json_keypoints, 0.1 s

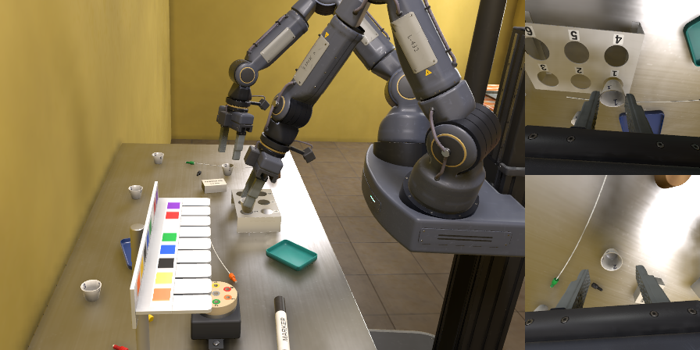R 533 -211 70, 14 11 -98, -61 79 0, 62. L 471 96 76, 37 5 -93, -14 99 0, 34. Base. Camera 463 1118 564, -2 -92 -39, -100 0 5
{"right": {"points": [516.2, -224.2, 188.0, 557.7, -243.7, 69.8, 507.9, -178.7, 69.9]}, "left": {"points": [426.2, 90.2, 186.7, 467.2, 123.1, 75.5, 475.0, 69.7, 75.6]}, "base": [0.0, 0.0, 0.000]}

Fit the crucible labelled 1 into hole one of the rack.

{"right": {"points": [518.8, -223.1, 167.0, 560.2, -242.5, 48.7, 510.5, -177.6, 49.0]}, "left": {"points": [427.9, 90.9, 178.0, 469.6, 119.1, 66.8, 475.9, 75.3, 66.9]}, "base": [0.1, 0.1, 0.000]}
